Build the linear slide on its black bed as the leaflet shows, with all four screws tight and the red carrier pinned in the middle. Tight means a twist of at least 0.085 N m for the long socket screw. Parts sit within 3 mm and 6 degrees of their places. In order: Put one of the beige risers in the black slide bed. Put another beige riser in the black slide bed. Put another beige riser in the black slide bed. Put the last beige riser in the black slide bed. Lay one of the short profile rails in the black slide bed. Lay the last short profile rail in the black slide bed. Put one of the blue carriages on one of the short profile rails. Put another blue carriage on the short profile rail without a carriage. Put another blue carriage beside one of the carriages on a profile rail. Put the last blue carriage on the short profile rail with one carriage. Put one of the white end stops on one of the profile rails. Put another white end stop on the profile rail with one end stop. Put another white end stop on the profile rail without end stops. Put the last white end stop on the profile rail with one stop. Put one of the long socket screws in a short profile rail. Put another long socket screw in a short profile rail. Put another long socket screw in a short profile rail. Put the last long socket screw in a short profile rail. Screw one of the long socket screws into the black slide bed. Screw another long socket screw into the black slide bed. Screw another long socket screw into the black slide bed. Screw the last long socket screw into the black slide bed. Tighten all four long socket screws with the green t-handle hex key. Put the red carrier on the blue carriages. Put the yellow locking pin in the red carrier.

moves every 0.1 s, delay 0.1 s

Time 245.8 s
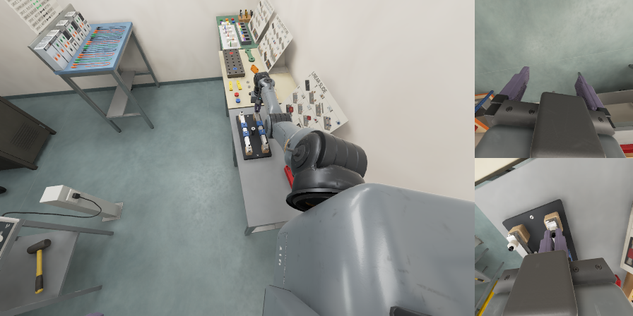C560 R528685445500600500598500479009e536620356 L383679188500600500520500598094e469638179 E423560

R500500501501559501500
R500500501500558500500
R500500501500558500500
R500500501501558500500
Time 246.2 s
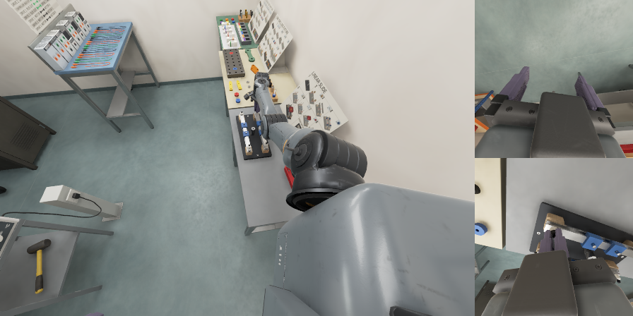C560 R528685445500600500545500411009e532618357 L382679188500600500520500598094e469638179 E423560

R500500501501558500500
R500500501500558500500e491486508
R500500501500558500500
R500499501501558500500
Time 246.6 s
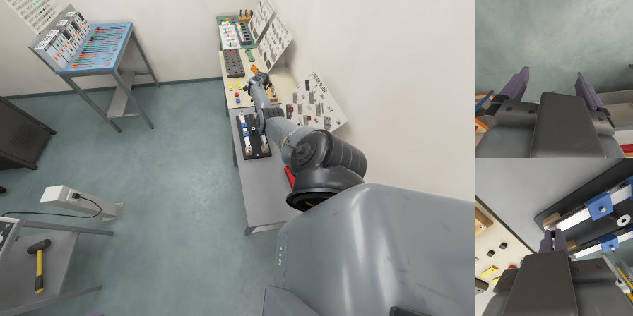C560 R528685445500600500470500405009e529614359 L382679188500600500520500598094e469639179 E423560

R500499500501554500515
R500499500500536500509
R500499500500516500500
hold
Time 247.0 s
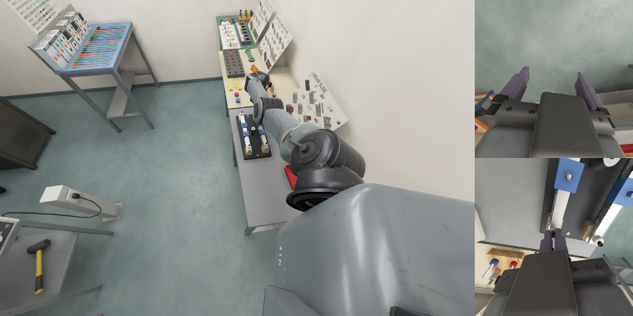C560 R528685445500600500413500452009e526606363 L383679188500600500520500598094e469638179 E423560

R500499500500501500500
hold
hold
hold
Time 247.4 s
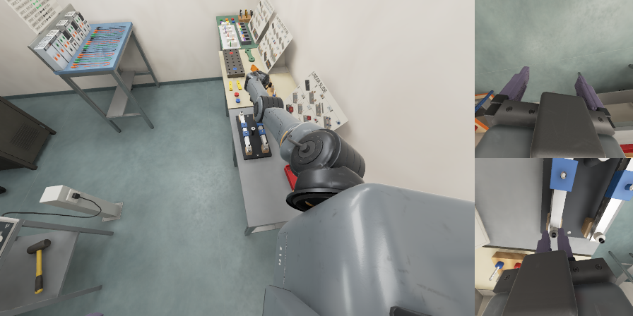C560 R528684445500600500411500453018e526606363 L383679188500600500520500598094e469638179 E423560

hold
R500500501500475500500
R500500501500450500500
R500501499500442500500e507523488
R500501499500442500500
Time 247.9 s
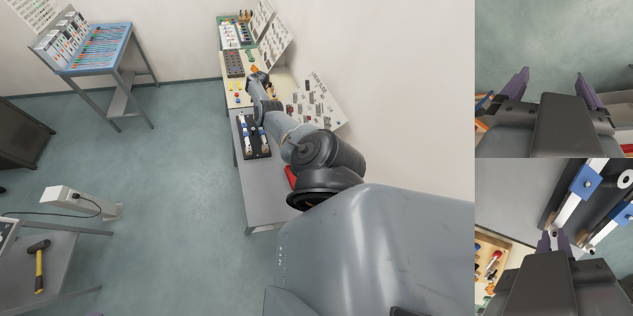C560 R527684446500600500444501417018e527609362 L383679188500600500520500598094e469638179 E423560

R500501499500442500500
R500500500500442500500
R500500500500442500500
R500501500500442501500
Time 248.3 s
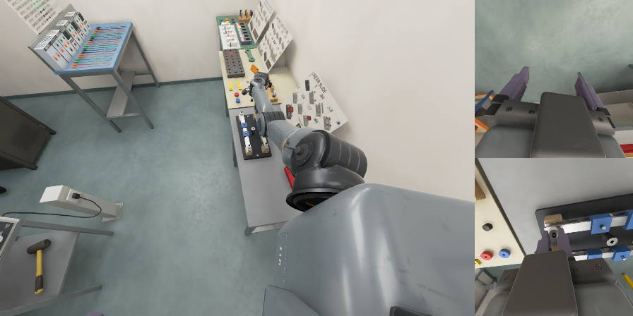C560 R528685445501600501540500408018e532619356 L383679188500600500520500598094e469638179 E423560

R500501500499442501500
R500500501500442500500
R500499501500442500500
R500500500500442500500
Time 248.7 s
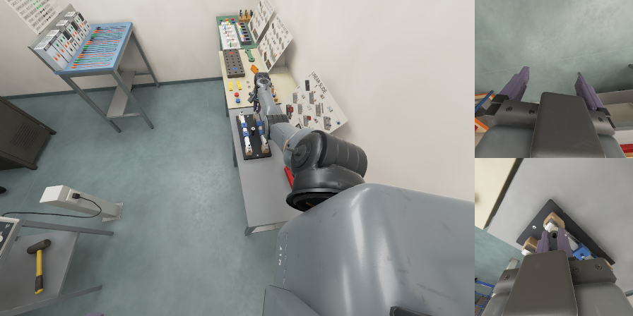C560 R527685445500600500593500464018e535620355 L383679188500600500520500598094e469638179 E423560

R500500500500442500500
R500501500500442501500e511490507
R500500500500443501500
R500499500500442500500
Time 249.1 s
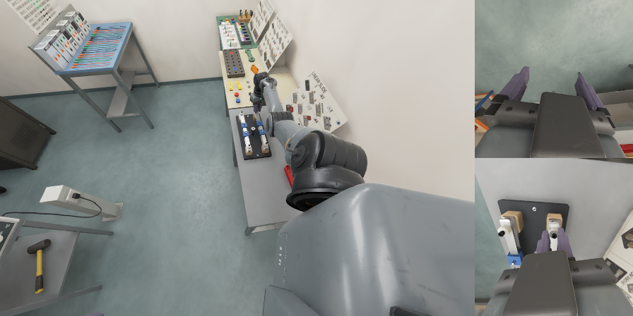C560 R528685445500600500580500560018e540617358 L383679188500600500520500598094e469638179 E423560

R500500500500442500500
R500500500499442500500
R500500500499443500500
R500499501500443500500
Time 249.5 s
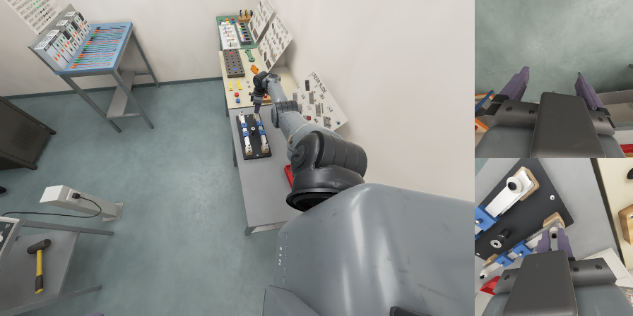C560 R528685445501600500514500599018e542610362 L383679188500600500520500598094e469638179 E423560

R500500500500442500500
R500500500500446500482
R500500500500469501500
R500500500500497500500
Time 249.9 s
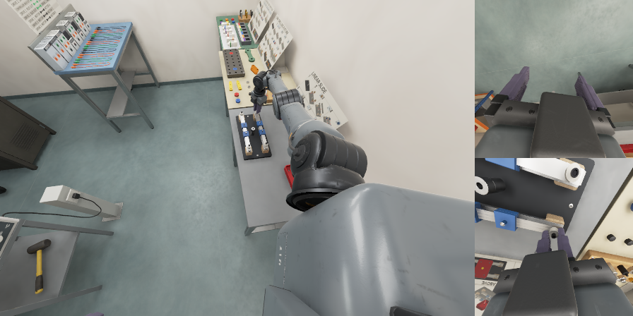C560 R528685445500600500438500578018e542602366 L383679188500600500520500598094e469638179 E423560

R500500500500526500500e501508497
R499500500500548500500
R499500500500556500500
R499500500500558501500e499519490
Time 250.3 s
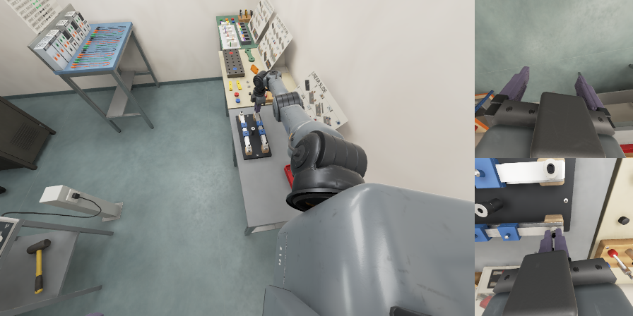C560 R528685445501600500491500600009e543605365 L383679188500600500520500598094e469638179 E423560

R499500501500558501500
R499500501500558500500
R499500501500558500500
R499500501501558500500
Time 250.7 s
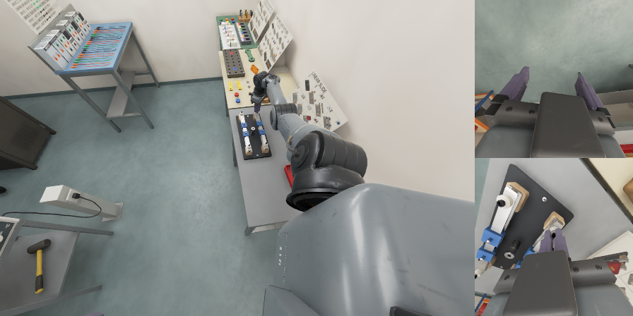C560 R528685445500600500563500578009e542612361 L383679188500600500520500598094e469638179 E423560

R499500501501558500500
R499500501501558501500
R499500501500558501500
R499500501500558501500
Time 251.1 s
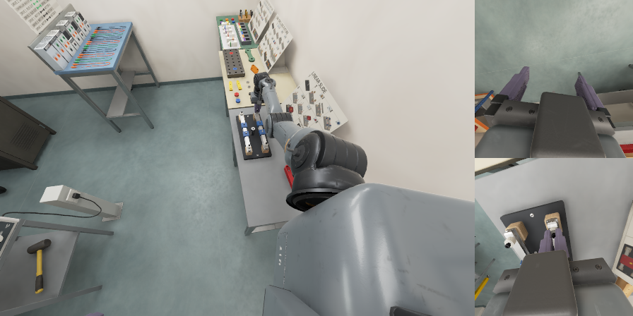C560 R528685445500600500600500500009e538619357 L383679188500600500520500598094e469638179 E423560

R499500501501558500500
R500500501501558500500
R499500501500558500500
R499500501500558501500
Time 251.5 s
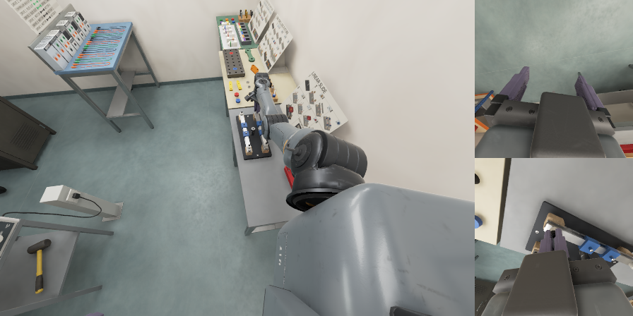C560 R528685445500600500555500416009e533619356 L383679188500600500520500598094e469638179 E423560

R499500501501558500500
R500500501501558500500
R500499501501558500500e491487508
R499499501500558500500
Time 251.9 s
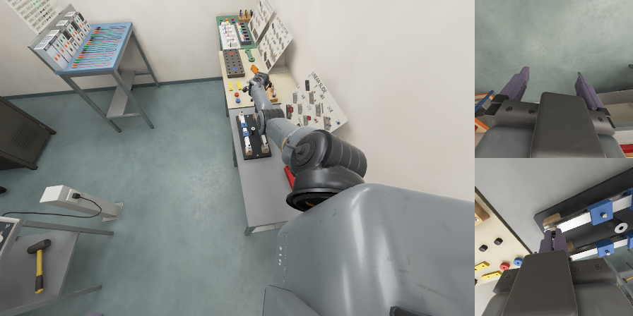C560 R528685445500600500470500405009e529614359 L382679188500600500520500598094e469639179 E423560

R499499501500558500500
R500499501501554500515
R500499501501536500509
R500499501500516500500
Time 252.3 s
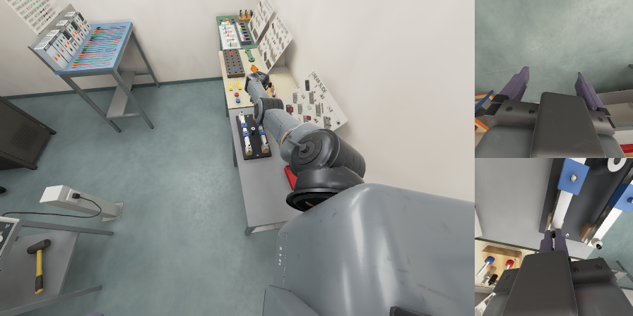C560 R528685445501600500414501450009e526606363 L382679188500600500520500598094e469638179 E423560

hold
hold
hold
hold
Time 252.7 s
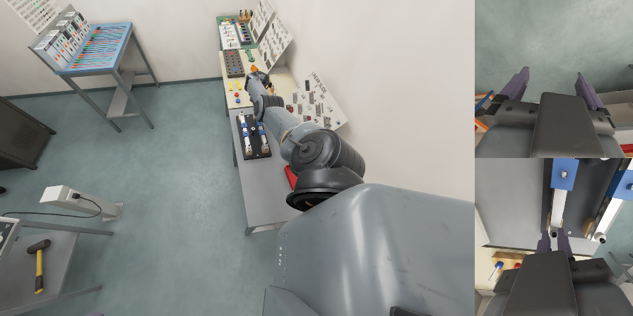C560 R528685445501600500412501453018e526605364 L383679188500600500520500598094e469638179 E423560

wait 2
R500500500500475500500e501514493
R500501500500450500500
R500502499500442500500
R500500500500442501500
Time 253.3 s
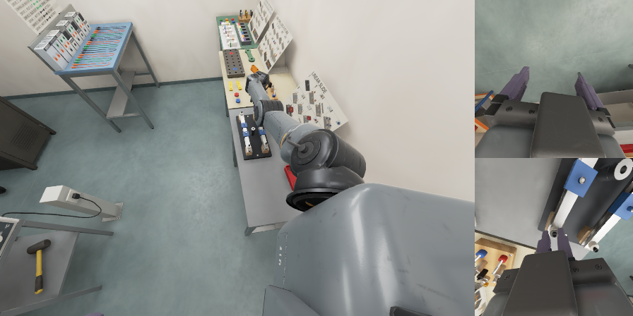C560 R528685445501600500444501417018e528612360 L383679188500600500520500598094e469638179 E423560

R500500500500442501500
R500500500500442500500
R500501500500442500500
R500500500500442500500
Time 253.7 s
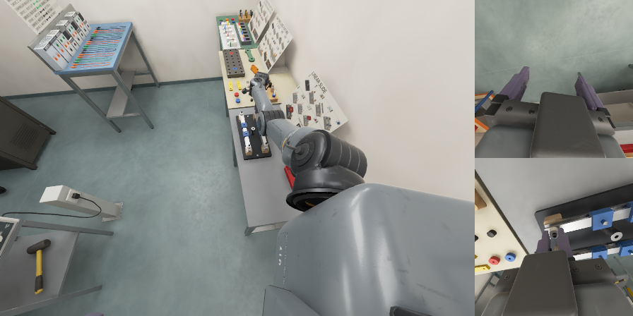C560 R527685445500600500530500405018e532618356 L383679188500600500520500598094e469638179 E423560

R500500500500442500500
R500500500500442501500
R500500500500443501500
R500500500500442500500
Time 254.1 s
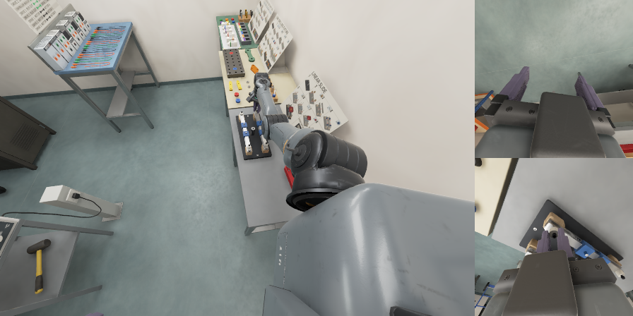C560 R527685445500600500593500464018e536620355 L382679188500600500520500598094e469638179 E423560

R500500500500442500500e511492506
R500500501500442500500
R500499501500442500500
R500500500499442501500
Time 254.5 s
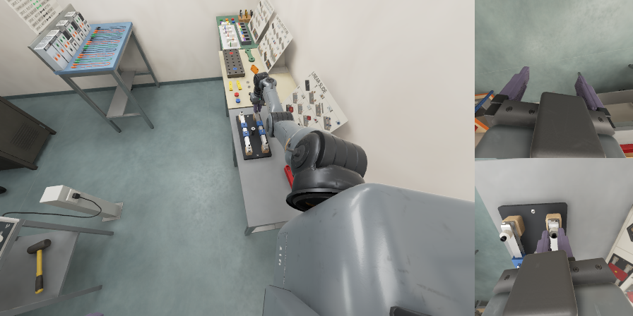C560 R527685445500600501586499551018e540616359 L383679188500600500520500598094e469638179 E423560

R500500499499442501500
R500500500500442500500
R500500500500442500500
R500500500500443500500
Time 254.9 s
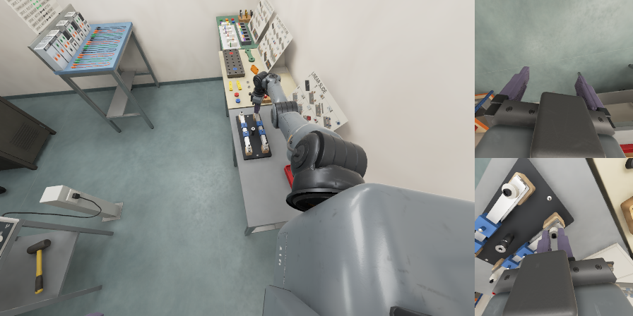C560 R528685445500600500525500597018e542609363 L383679188500600500520500598094e469638179 E423560

R500499500500443500500
R500500500499446500482e499489505
R500500500500469500500
R500500500500497500500
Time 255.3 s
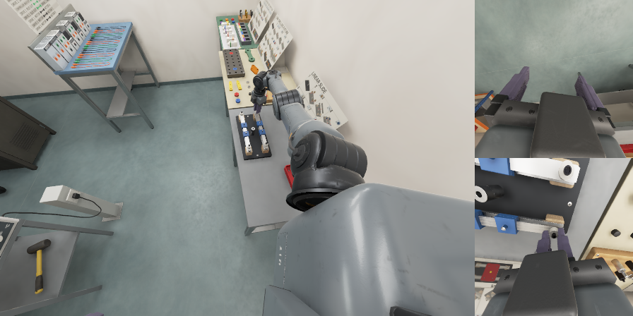C560 R527685445500600500438500579018e543602366 L383679188500600500520500598094e469639179 E423560

R500500500500526500500
R500500500500547500500
R500500501500556500500
R500500501500557500500
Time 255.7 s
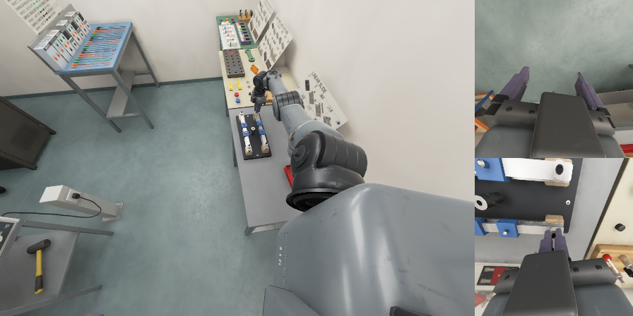C560 R527685445500600500470500595009e543604366 L383679188500600500520500598094e469638179 E423560

R500500501501557500500e498522488
R500500501501558500500
R500500501501558500500
R500500501500557501500
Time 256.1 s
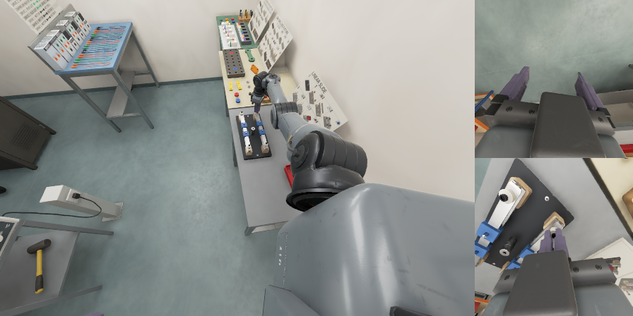C560 R528685445500600500564500577009e541614360 L382679188500600500520500598094e469638179 E423560

R499500500500557501500
R500500500500557500500
R500500500500557500500
R500500500500557500500
